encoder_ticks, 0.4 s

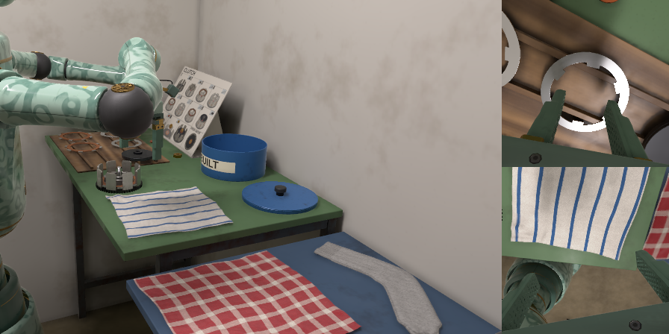R joints 100 46 -78 124 141 -125 96, 407 -176 187, 0 0 -100, 43 -90 0, 110. L joints 76 66 -72 88 113 -103 72, 504 443 44, 0 0 -100, 33 -94 0, 45. Torso joints 275. Base. Camera 146 -1289 537, 42 85 -32, 90 -42 7
3189,2573,1165,3454,3651,628,3142,110,2912,2800,1231,3046,3333,871,2871,45,275,0,0,2048

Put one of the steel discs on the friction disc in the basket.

3189,2573,1165,3454,3651,628,3142,110,2886,2791,1231,3031,3306,906,2845,45,275,0,0,2048
